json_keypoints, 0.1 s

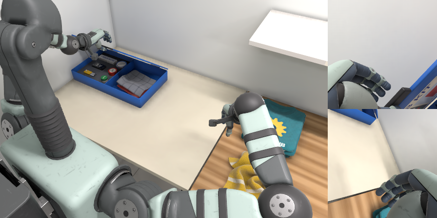R 467 -241 194, 0 -1 -100, 81 59 -1, 39, tips 13 13 105, 18 65 106, 3 65 105, -11 65 102. L 559 372 234, 57 6 -82, -82 -9 -57, 26, tips 13 -20 105, 18 -58 105, 4 -58 105, -10 -58 102. Base. Camera -118 -429 853, 57 43 -70, 59 -81 -1
{"right": {"points": [466.9, -240.2, 314.3, 443.2, -258.8, 194.5, 490.5, -224.0, 194.1], "thumb": [12.8, 13.5, 104.7], "index": [17.9, 65.1, 105.7], "middle": [3.4, 64.7, 105.3], "ring": [-10.7, 65.2, 102.2]}, "left": {"points": [491.6, 364.9, 332.6, 540.9, 370.0, 221.0, 578.1, 374.0, 246.9], "thumb": [12.7, -19.8, 104.7], "index": [17.7, -57.9, 105.3], "middle": [3.6, -58.0, 105.4], "ring": [-10.3, -57.7, 102.3]}, "base": [0.0, 0.0, 0.000]}

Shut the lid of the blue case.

{"right": {"points": [466.8, -239.8, 314.4, 443.2, -258.5, 194.6, 490.6, -223.7, 194.2], "thumb": [12.9, 13.3, 104.6], "index": [17.6, 65.5, 105.3], "middle": [3.3, 64.6, 105.7], "ring": [-10.8, 65.0, 101.9]}, "left": {"points": [462.2, 362.8, 295.7, 508.7, 367.2, 183.1, 545.1, 371.1, 206.7], "thumb": [12.7, -20.9, 104.6], "index": [17.5, -57.9, 105.4], "middle": [3.6, -58.1, 104.9], "ring": [-10.3, -58.0, 102.5]}, "base": [0.2, 0.0, 0.000]}
